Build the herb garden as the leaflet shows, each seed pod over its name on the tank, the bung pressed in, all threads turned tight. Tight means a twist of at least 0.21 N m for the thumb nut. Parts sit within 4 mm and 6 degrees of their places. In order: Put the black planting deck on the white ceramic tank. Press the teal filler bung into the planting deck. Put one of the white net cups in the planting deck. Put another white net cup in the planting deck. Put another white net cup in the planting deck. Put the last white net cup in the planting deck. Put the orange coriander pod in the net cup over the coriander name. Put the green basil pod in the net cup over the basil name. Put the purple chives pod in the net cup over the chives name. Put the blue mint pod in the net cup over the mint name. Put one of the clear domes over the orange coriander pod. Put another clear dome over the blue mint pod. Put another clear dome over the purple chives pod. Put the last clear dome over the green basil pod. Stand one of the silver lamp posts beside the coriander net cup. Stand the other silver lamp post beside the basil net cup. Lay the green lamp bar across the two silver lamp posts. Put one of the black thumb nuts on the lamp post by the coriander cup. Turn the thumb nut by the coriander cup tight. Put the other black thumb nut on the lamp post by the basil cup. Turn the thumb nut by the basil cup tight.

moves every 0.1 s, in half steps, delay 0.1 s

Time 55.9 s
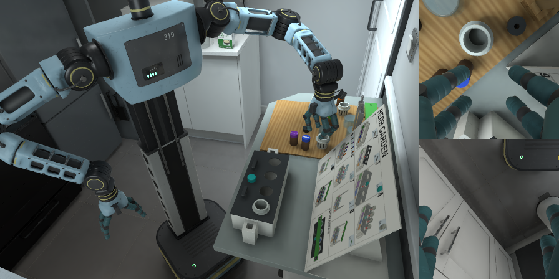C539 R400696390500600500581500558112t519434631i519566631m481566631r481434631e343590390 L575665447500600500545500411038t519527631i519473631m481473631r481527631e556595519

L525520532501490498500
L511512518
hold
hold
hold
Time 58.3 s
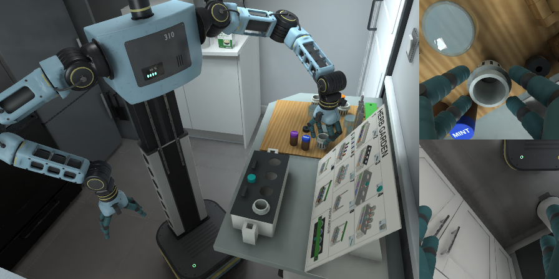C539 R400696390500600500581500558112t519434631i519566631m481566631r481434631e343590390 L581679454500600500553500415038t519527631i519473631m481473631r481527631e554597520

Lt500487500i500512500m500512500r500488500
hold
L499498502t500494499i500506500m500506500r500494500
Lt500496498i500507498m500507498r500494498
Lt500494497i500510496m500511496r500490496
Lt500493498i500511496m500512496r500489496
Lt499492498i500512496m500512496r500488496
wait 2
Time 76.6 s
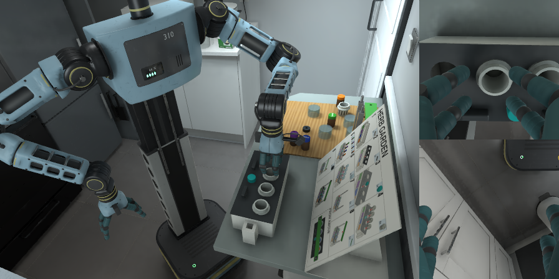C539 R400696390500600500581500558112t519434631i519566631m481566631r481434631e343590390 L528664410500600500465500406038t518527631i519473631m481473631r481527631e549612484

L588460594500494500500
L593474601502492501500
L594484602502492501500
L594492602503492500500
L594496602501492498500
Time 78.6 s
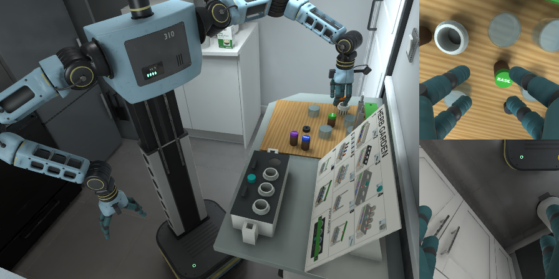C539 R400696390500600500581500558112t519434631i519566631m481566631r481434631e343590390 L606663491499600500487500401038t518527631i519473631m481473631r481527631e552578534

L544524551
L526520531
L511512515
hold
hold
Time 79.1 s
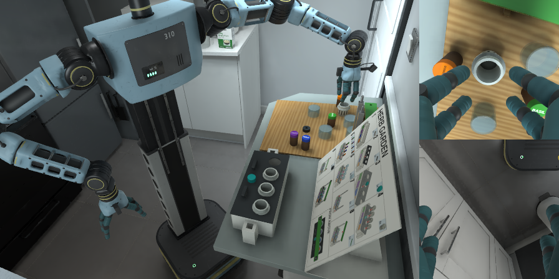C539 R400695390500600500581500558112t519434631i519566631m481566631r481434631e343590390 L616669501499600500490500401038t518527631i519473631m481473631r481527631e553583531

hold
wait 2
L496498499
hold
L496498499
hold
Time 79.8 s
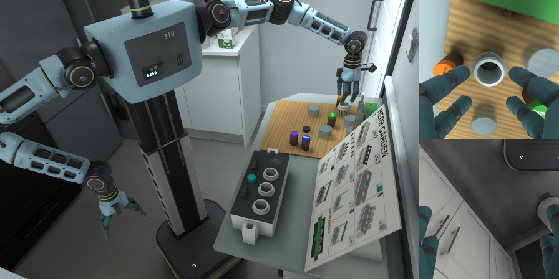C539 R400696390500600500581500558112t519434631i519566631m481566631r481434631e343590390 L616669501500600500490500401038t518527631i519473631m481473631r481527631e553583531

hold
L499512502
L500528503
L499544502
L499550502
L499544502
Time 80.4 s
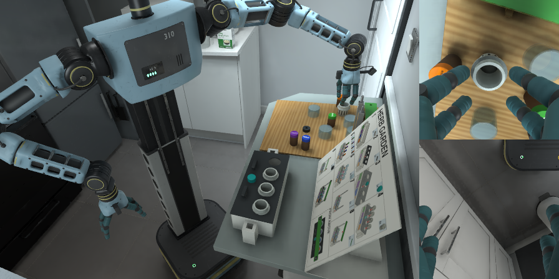C539 R400696390500600500581500558112t519434631i519566631m481566631r481434631e343590390 L616673501500600500490500401038t518527631i519473631m481473631r481527631e553586530

L499530502498500499500
L497516500
hold
hold
hold
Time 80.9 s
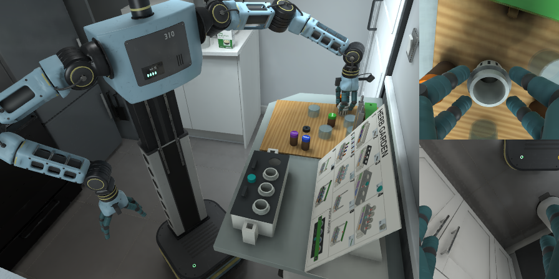C539 R400696390500600500581500558112t519434631i519566631m481566631r481434631e343590390 L616679501500600500490500401038t518527631i519473631m481473631r481527631e553590528

Lt501494500i500506500m500506500r500494500
Lt501488500i500512500m500512500r500488500
Lt500488500r500488500
Lt500497499i500506499m500506499r500494499
Lt500494497i500511496m500511496r500490496
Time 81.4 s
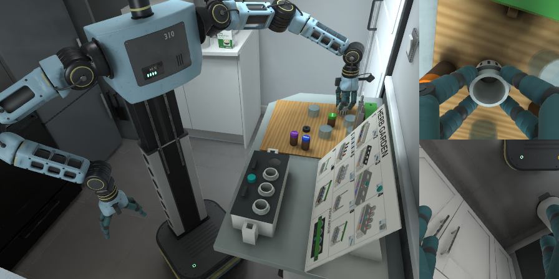C539 R400696390500600500581500558112t519434631i519566631m481566631r481434631e343590390 L616679501500600500490500401021t519518632i519481632m481480632r481519632e553590528

Lt500490495i500517493m500517493r500484493
hold
Lt499490497
hold
hold
L497484500
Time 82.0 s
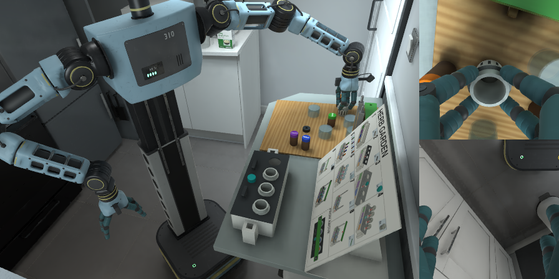C539 R400696390500600500581500558112t519434631i519566631m481566631r481434631e343590390 L616679501500600500490500401020t519518630i519482631m481481631r481519631e553590528

L494468498
L484438488
L468418475500502500500
L450408457500504500500
L432412438500506500500
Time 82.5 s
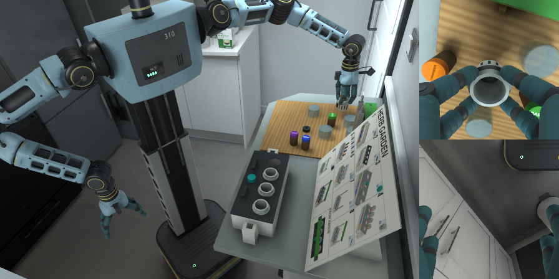C539 R400695390500600500581500558112t519434631i519566631m481566631r481434631e343590390 L614669498501600500489500401020t519518630i519482631m481481631r481519631e553584532

L416426425499508502500
L407440418500508503500
L403454411499508502500
L400464411499508502500
L398472407499508502500
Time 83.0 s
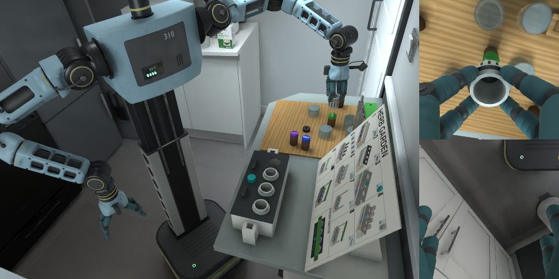C539 R400696390500600500581500558112t519434631i519566631m481566631r481434631e343590390 L598656484501600500484500401020t519518630i519482631m481481631r481519631e550573537

L397478408500510503500
L398484407499510502500
L398490407499510502500
L396494406499508502500
L398498407499508502500
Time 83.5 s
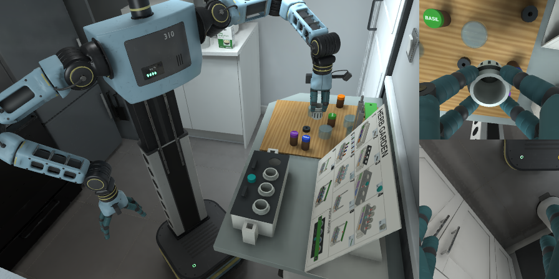C539 R400696390500600500581500558112t519434631i519566631m481566631r481434631e343590390 L575652462501600500477500403020t519518630i519482631m481481631r481519631e552577534

L398502407499508502500e519576438
L398504407499508502500e517574428
L398508407500510500500
L400510408500510500500
L398514410499510502500
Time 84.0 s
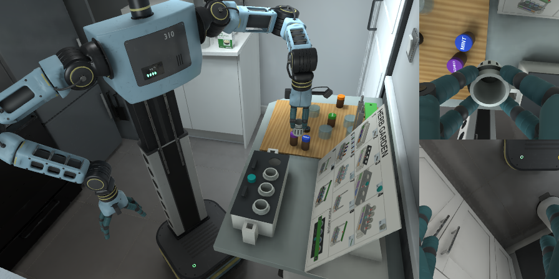C539 R400695390500600500581500558112t519434631i519566631m481566631r481434631e343590390 L555653444500600500472500404020t519518630i519482631m481481631r481519631e556593521

L401518412497508500500
L412520422497508500500
L427522435
L448520456500504500500
L468518473
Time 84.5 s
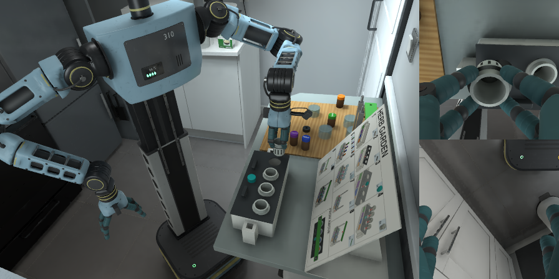C539 R400696390500600500581500558112t519434631i519566631m481566631r481434631e343590390 L534657425500600500466500406020t519518630i519482631m481481631r481519631e554607501

L484510488
hold
hold
L500500503
hold
hold
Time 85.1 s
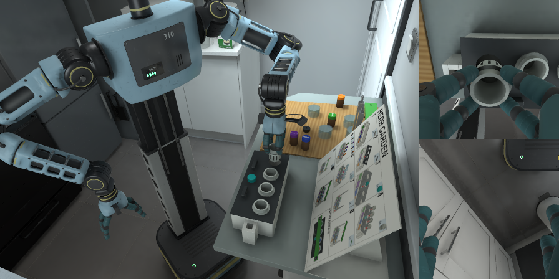C539 R400696390500600500581500558112t519434631i519566631m481566631r481434631e343590390 L531659423500600500465500406020t519518630i519482631m481481631r481519631e552610496

hold
hold
L502500504
hold
L502500504
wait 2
L499508504
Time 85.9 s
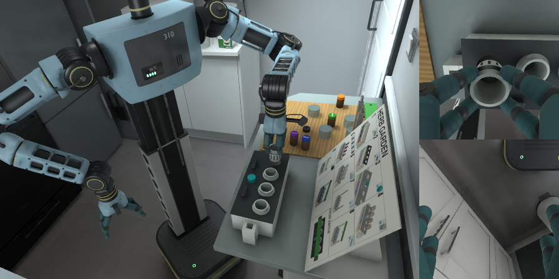C539 R400696390500600500581500558112t519434631i519566631m481566631r481434631e343590390 L532659423500600500465500406020t519518630i519482631m481481631r481519631e552609496

L499520504
L499538504
L499550502
L499552502
L499546502
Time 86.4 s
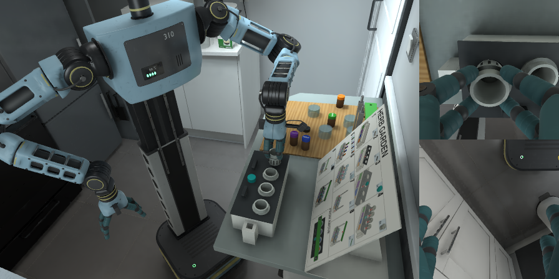C539 R400696390500600500581500558112t519434631i519566631m481566631r481434631e343590390 L532664423500600500465500406020t519518630i519482631m481481631r481519631e552611497

L500532503
L500520503
L500510503
hold
hold
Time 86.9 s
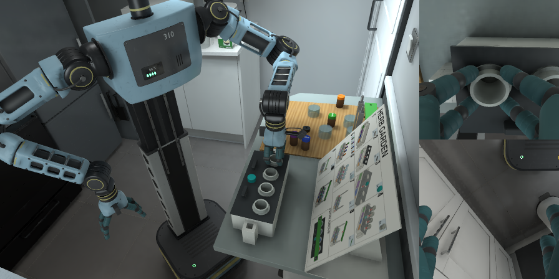C539 R400696390500600500581500558112t519434631i519566631m481566631r481434631e343590390 L532672423500600500465500406020t519518630i519482631m481481631r481519631e550613497

hold
Lt499492498i500514495m500514495r500486495
L499498502t499498499i500505498m500506498r500494498
Lt499505501i500496500m500496500r500503500
L499496502t499508500i500492500m500493500r500507500
L500484503t499508500i500491500m500491500r500508500
L503468505i500493500
L513444519500498500500t500503500i500496500r500504500
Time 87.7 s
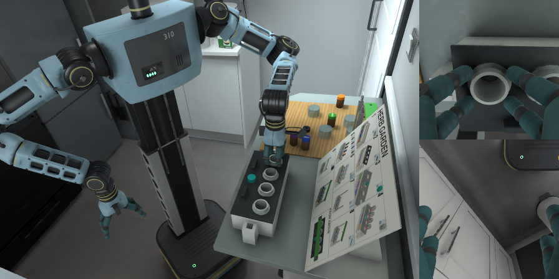C539 R400696390500600500581500558112t519434631i519566631m481566631r481434631e343590390 L532670423500600500465500406035t518526631i519475631m481475631r481525631e550613497

L531430537500494500500m500498500
L554434563500488500500
L575452588500482500500
L586470603500480500500
L592482608500478500500
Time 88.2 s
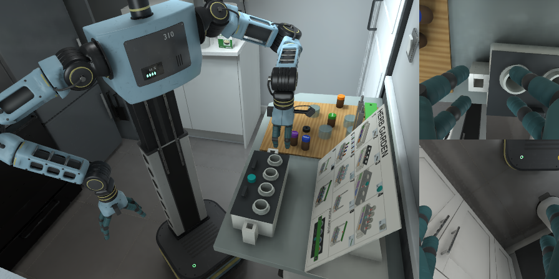C539 R400696390500600500581500558112t519434631i519566631m481566631r481434631e343590390 L539659431500600500471500404039t518528631i519472631m481472631r481528631e554605507

L593490609502480501500
L595496608502478501500
L593500606500478500500
L593502606501478498500
L592504608501480498500
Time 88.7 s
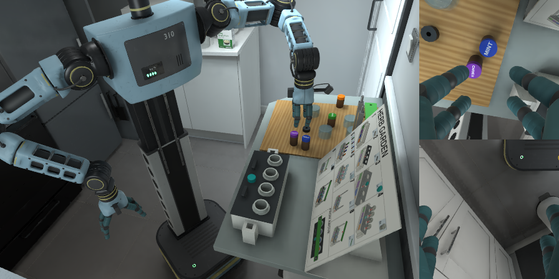C539 R400696390500600500581500558112t519434631i519566631m481566631r481434631e343590390 L561657456499600499488499401039t518528631i519472631m481472631r481528631e554586529

L592504608501480498500
L595506608500478500500
L592510608500478500500
L592512608501478498500
L592514608501478498500
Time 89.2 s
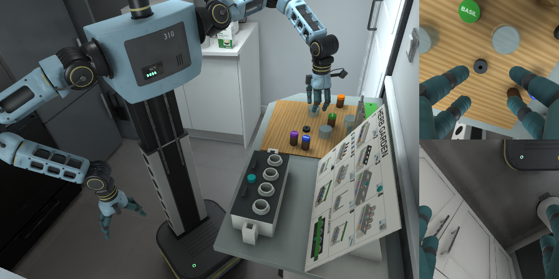C539 R400696390500600500581500558112t519434631i519566631m481566631r481434631e343590390 L582659478499600499503499400039t518528631i519472631m481472631r481528631e549570538

L592514608501478498500
L592516605501478498500
L590518607501480498500
L589522603501480498500
L578524593501482498500
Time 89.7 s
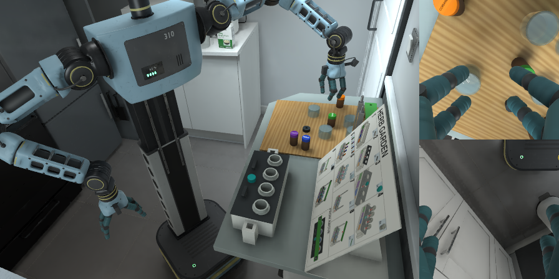C539 R400696390500600500581500558112t519434631i519566631m481566631r481434631e343590390 L600662499499600499518500402039t518528631i519472631m481472631r481528631e548568539

L564524579501484498500
L544522556501490498500
L528520535501494498500
L513512516501496498500
hold
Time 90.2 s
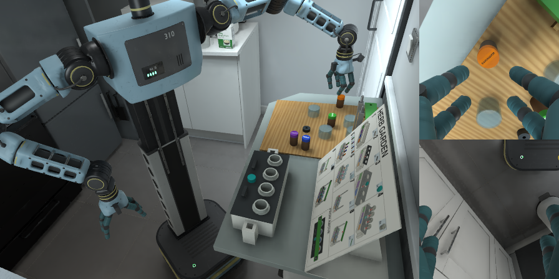C539 R400695390500600500581500558112t519434631i519566631m481566631r481434631e343590390 L614667514499600499528500404039t518528631i519472631m481472631r481528631e550575537

L499500502
hold
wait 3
L496498499
hold
L496498499
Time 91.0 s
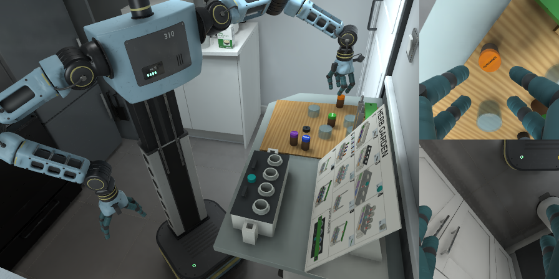C539 R400696390500600500581500558112t519434631i519566631m481566631r481434631e343590390 L614668515500600500529500404039t518528631i519472631m481472631r481528631e551576536

hold
hold
L497512500
L497526500
L497542500
L499546502
